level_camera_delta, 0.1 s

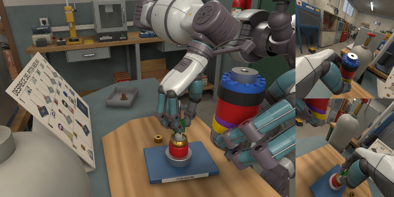R 69 283 470, 0 100 1, -87 1 -49, 14, tips 22 39 153, 34 70 155, 9 75 154. L 122 183 271, -66 67 33, 45 0 89, 50, tips 22 -22 153, 33 -92 155, 8 -93 155. Camera 427, -2 41 91, 100 4 0

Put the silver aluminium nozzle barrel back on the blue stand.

R500500501500501500501t500500500i500501500m500501500 L500499500500500500485t503471493i499516497m500514496
